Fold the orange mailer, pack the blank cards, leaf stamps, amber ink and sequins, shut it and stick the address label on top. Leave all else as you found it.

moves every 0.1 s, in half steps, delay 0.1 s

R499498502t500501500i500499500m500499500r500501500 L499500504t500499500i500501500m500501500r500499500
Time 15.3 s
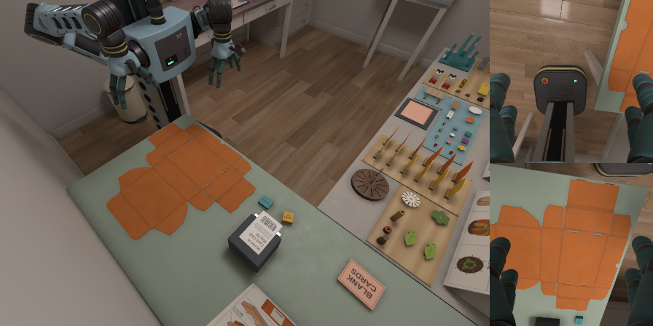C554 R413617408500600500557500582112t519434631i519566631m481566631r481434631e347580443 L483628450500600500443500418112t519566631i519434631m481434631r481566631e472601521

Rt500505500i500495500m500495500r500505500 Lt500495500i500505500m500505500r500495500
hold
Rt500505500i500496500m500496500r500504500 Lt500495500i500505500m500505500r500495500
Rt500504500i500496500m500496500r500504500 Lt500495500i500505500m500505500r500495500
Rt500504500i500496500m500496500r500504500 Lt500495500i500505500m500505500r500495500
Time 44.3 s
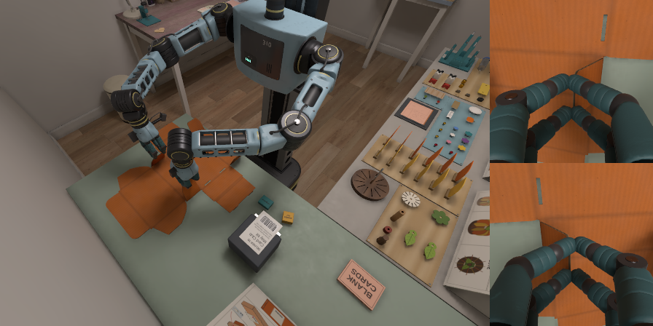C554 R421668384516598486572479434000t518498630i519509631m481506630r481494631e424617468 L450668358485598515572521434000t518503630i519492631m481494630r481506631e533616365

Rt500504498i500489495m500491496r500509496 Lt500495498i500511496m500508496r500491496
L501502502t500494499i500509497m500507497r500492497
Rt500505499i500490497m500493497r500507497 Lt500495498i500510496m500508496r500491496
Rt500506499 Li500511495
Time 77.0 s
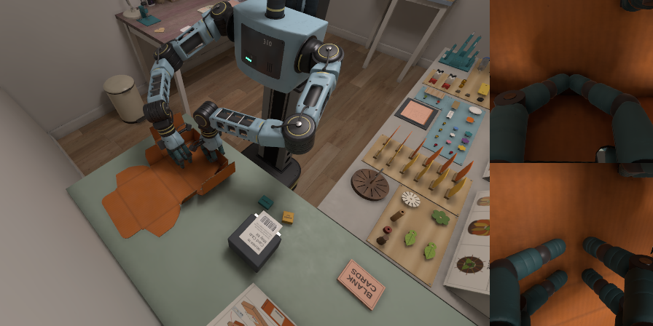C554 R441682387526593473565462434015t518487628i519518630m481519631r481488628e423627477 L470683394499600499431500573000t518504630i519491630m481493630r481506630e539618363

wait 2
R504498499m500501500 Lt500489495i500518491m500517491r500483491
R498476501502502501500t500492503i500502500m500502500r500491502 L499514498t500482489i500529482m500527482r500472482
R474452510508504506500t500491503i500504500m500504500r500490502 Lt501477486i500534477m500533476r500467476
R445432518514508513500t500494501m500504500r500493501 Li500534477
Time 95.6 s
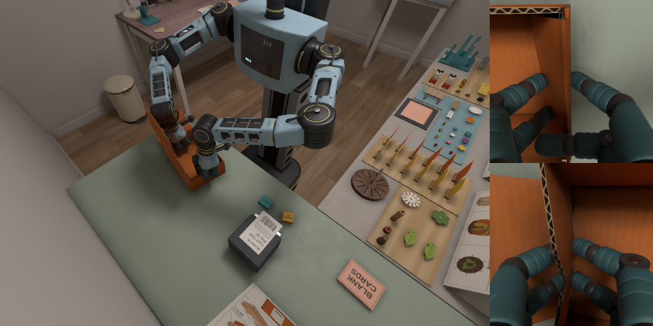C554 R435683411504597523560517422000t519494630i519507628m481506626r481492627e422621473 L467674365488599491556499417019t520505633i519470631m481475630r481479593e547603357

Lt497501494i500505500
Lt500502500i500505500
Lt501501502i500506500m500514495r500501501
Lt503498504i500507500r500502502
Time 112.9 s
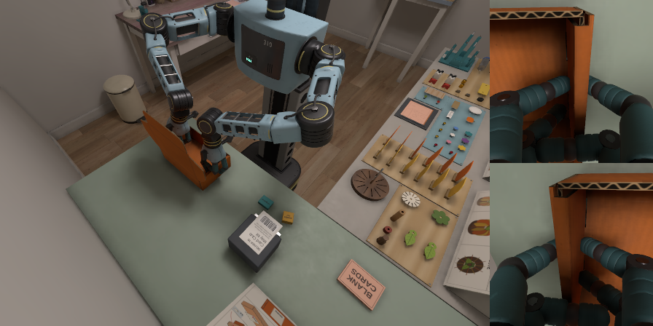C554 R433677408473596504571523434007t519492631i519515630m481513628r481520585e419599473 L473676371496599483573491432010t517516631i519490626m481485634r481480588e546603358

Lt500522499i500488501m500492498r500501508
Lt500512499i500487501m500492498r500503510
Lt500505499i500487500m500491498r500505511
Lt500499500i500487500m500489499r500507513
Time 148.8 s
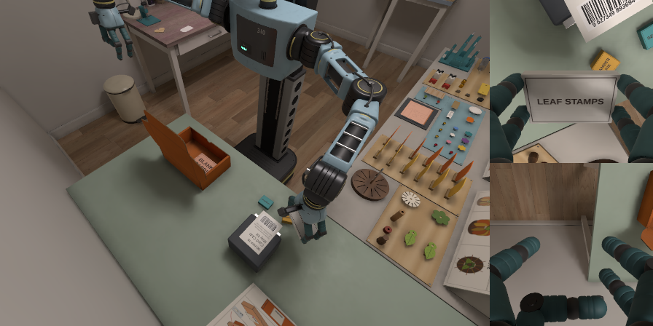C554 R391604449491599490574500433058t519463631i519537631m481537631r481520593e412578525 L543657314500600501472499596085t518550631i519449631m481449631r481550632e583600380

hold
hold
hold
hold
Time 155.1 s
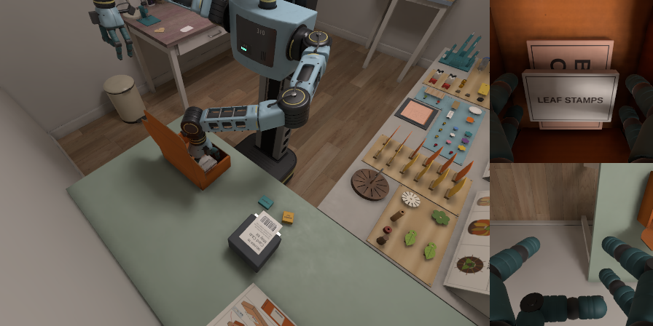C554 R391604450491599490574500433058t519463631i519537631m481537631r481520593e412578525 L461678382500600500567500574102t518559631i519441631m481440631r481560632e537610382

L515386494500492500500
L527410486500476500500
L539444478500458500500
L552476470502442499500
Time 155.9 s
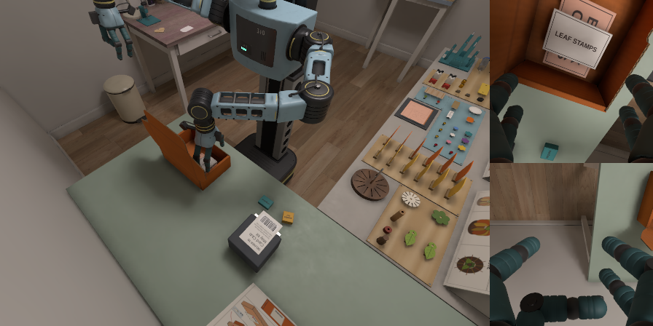C554 R391604450491599490574500433058t519463631i519537631m481537631r481520593e412578525 L473657375499600500530500595102t518559631i519441631m481440631r481560632e550601378

L560498464499432498500e549496496
L565498458500434500500e553496497
L572498454500436500500e560496499
L582498445500440500500
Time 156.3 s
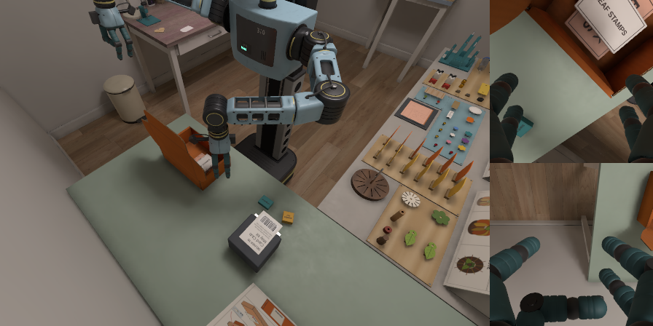C554 R391604450491599490574500433058t519463631i519537631m481537631r481520593e412577526 L483657368500600500489500599102t518559631i519441631m481440631r481560632e560601376

L594498435500446500500
L601498425500448500500
L604498422500450500500
L606498421499450498500
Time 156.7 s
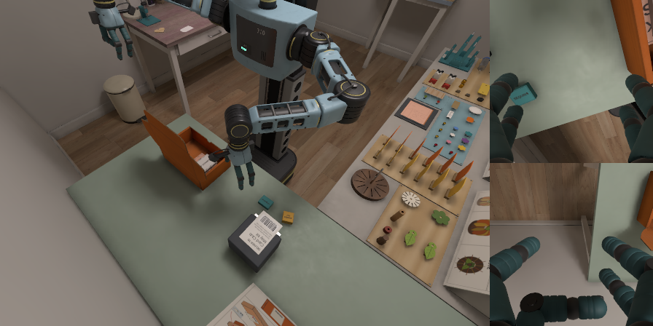C554 R391604450491599490574500433058t519463631i519537631m481537631r481520593e412578525 L499657357499600500455500589102t518559631i519441631m481440631r481560632e573600377

L604500422499450498500
L604500422499450498500
L604498422500450500500
L604498422500450500500
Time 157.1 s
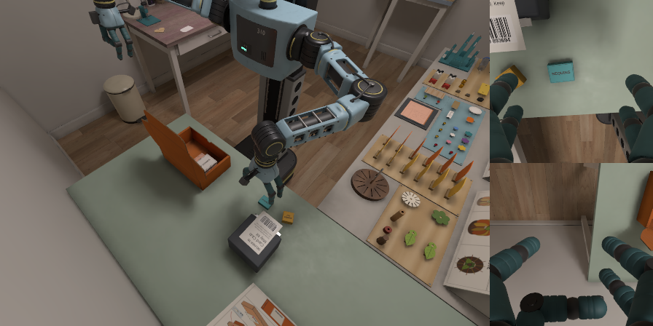C554 R391604450491599490574500433058t519463631i519537631m481537631r481520593e412578525 L517657342500600500430500571102t518559631i519441631m481440631r481560632e585601380

L604498422499450498500
L604498422498450499500
L604498420498448499500
L583498436498458499500
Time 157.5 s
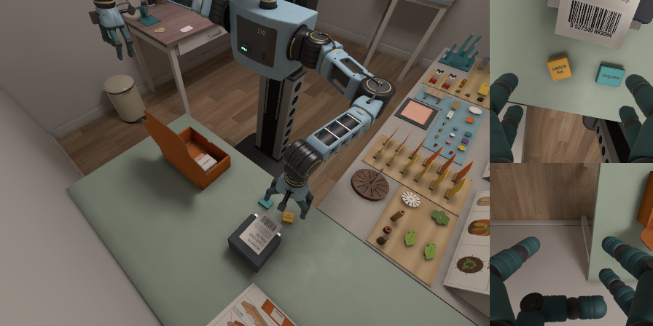C554 R391604450491599490574500433058t519463631i519537631m481537631r481520593e412578525 L536657328499600501411499546102t518559631i519441631m481440631r481560632e590601382

L549498463
hold
hold
hold
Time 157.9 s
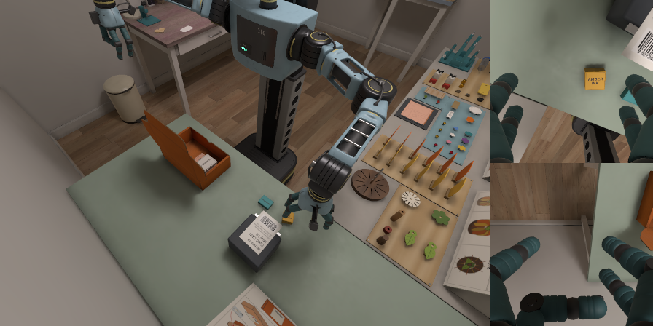C554 R392604450491599490574500433058t519463631i519537631m481537631r481520593e412578525 L547657319500600500404500529102t518559631i519441631m481440631r481560632e591602382

L499498504500500500500
hold
L501498502
L501498502
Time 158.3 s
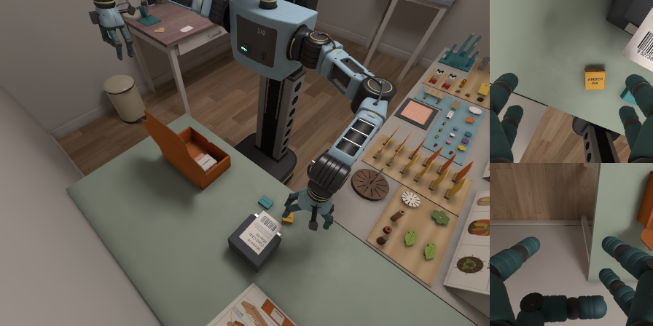C554 R391604450491599490574500433058t519463631i519537631m481537631r481520593e412578525 L547657319500600500404500529102t518559631i519441631m481440631r481560632e591602382

B500496500
B499484500
B497472499
B496467499
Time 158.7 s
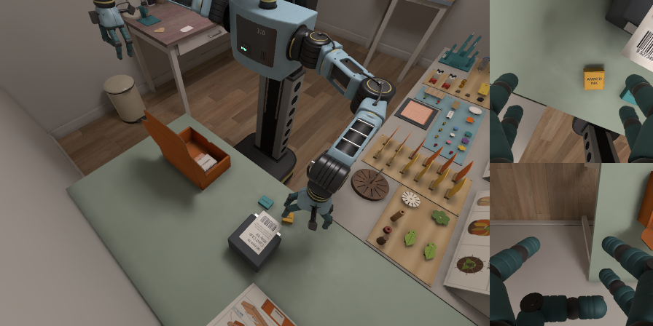C554 R391604450490599490574501433058t519463631i519537631m481537631r481520593e410578527 L546658320499600501404499529102t518559631i519441631m481440631r481560632e589602384

B497474499
hold
hold
hold
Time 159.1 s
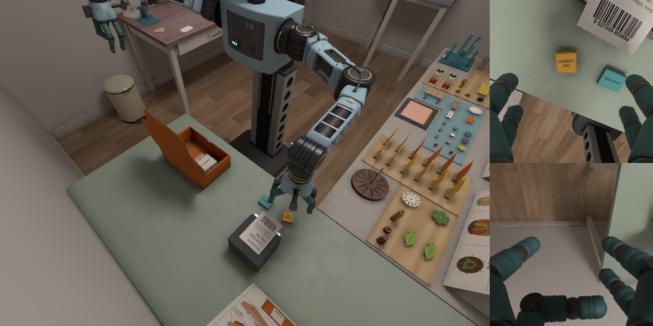C554 R381604462491599489574499432058t519463631i519537631m481537631r481520593e403578535 L536655331500600499404501529102t518559631i519441631m481440631r481560632e582602392

hold
hold
hold
hold
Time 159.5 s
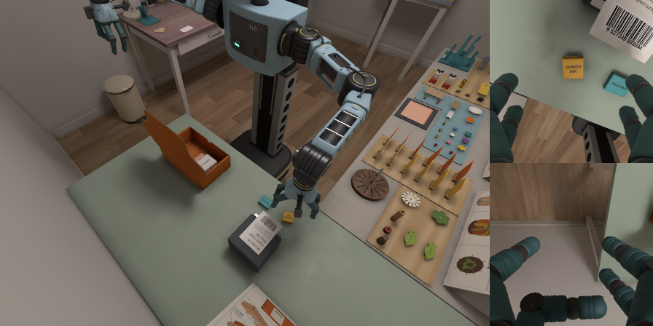C554 R384604459490599490574500433058t519463631i519537631m481537631r481520593e404578535 L539657328500600500404499529102t518559631i519441631m481440631r481560632e583602391

hold
hold
hold
hold
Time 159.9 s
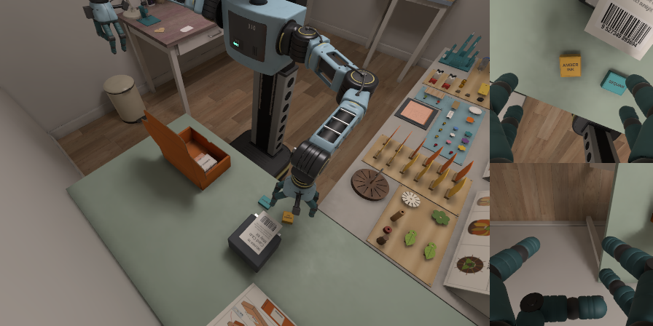C554 R383604459491599490574500433058t519463631i519537631m481537631r481520593e404578535 L538657328500600500404500529102t518559631i519441631m481440631r481560632e582602392

hold
L497522505t500492500i500508500m500507500r500493500
L495548506t500488500i500511500m500511500r500490500
L497570505t500489500i500511500m500511500r500490500
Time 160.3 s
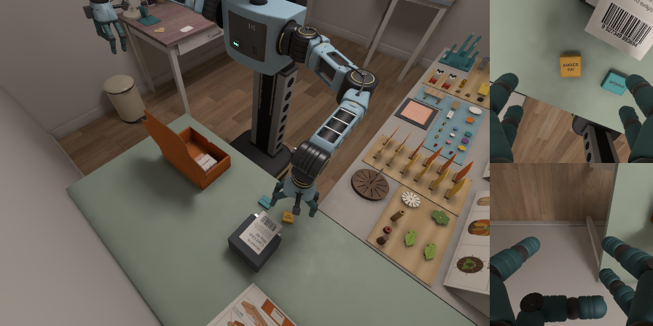C554 R383604460491599490574500433058t519463631i519537631m481537631r481520593e404578535 L538658329500600500404500529099t518558631i519443631m481442632r481558632e582602392

L499570502t500489499i500511499m500510499r500491499
L501548502t500489500i500511500m500510500r500490500
L501522504t500488500i500511500m500511500r500490500
L501504504t500495500i500505500m500511500r500489500
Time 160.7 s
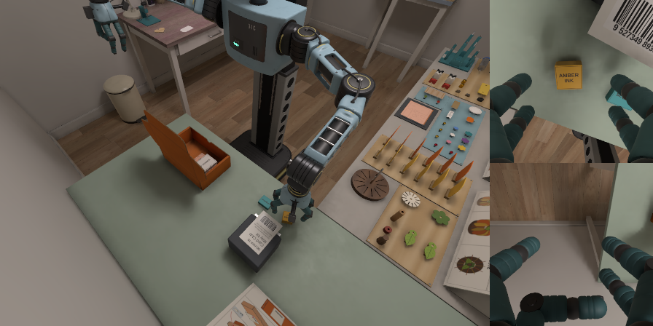C554 R383604459491599490574500433058t519463631i519537631m481537631r481520593e404578535 L537670329500600500404500529071t518543631i519456631m481454631r481547631e581605391

Lt500496500i500505500m500504500r500496500
Li500504500m500504500r500496500
Lt500498500i500503500m500503500
Lt500492499i500512498m500513498r500487498
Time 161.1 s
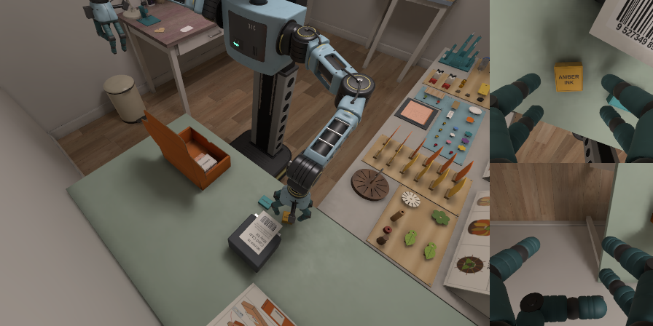C554 R383604459491599490574500433058t519463631i519537631m481537631r481520593e404578535 L537670329500600500404500529056t518536631i519464631m481463631r481538632e582605391

L499498502t500497499i500504499m500503499r500497499
L499496504t500501500i500499500m500499500
hold
hold
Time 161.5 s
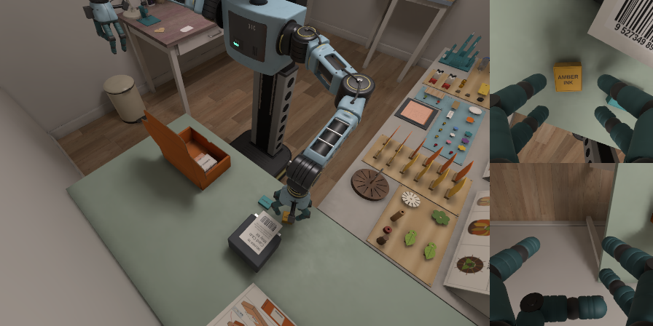C554 R383604459491599490574500433058t519463631i519537631m481537631r481520593e404578535 L537670329500600500404500529049t518533631i519468631m481467631r481533631e581605391

L499498502
hold
hold
L502530501500492500500
L504560501500486500500
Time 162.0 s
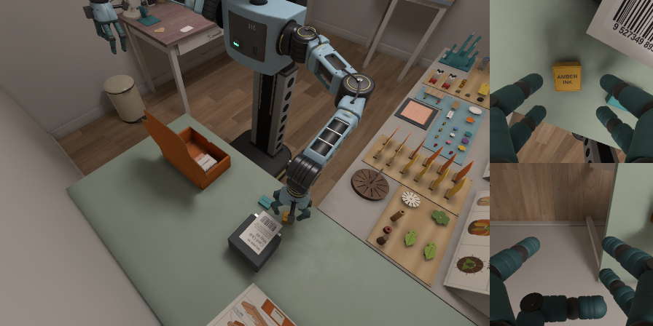C554 R383604459491599490574500433058t519463631i519537631m481537631r481520593e404578535 L537670329500600500404500529053t518535631i519465631m481465631r481534631e581605391

L504572501500486500500
L502558501
L501532502498496501500
hold
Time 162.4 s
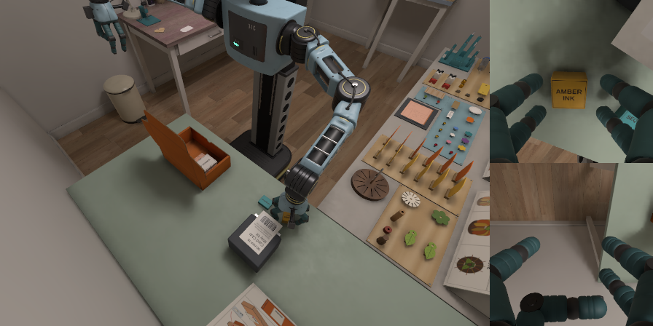C554 R383604459491599490574500433058t519463631i519537631m481537631r481520593e404578535 L538681329500600501403500522054t518535631i519465631m481465631r481534631e579608391

hold
L501498502
hold
Lt500494500i500506500m500506500r500494500
Lt500488500i500512500m500512500r500488500
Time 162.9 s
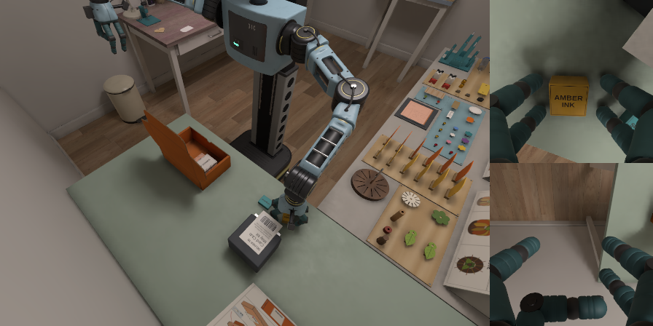C554 R383604459491599490574500433058t519463631i519537631m481537631r481520593e404578535 L538683329500600500402500521054t518535631i519465631m481465631r481534631e579608391

Lt500488500i500512500m500512500
Lt500489500i500512500m500512500r500488500
Lt500497499i500505499m500505499r500496499
Lt500494498i500510497m500510497r500492498
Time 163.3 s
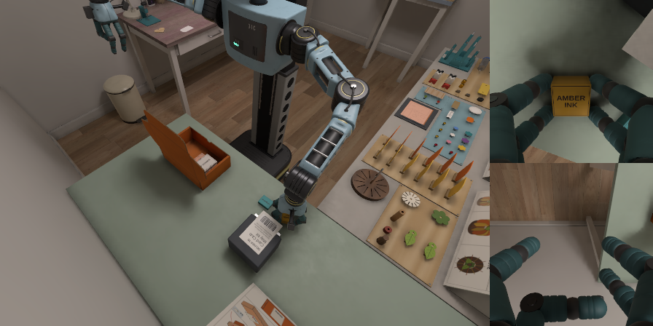C554 R383604459491599490574500433058t519463631i519537631m481537631r481520593e404578535 L537683329500600500402500522033t518524631i519475631m481476632r481524631e579608391

Lt500490496i500516494m500516494r500486495
hold
Lm500514495
L501490504
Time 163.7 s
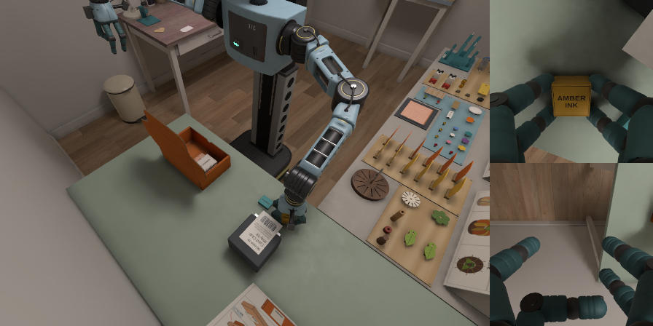C554 R383604459491599490574500433058t519463631i519537631m481537631r481520593e404578535 L537683329500600500402500522030t518523630i519477631m481478631r481523630e579608391

L501480504t500492498i500512497m500511497r500489497
L501460502t500494499i500509498m500508498r500492498
L501444502
L501430502i500510497
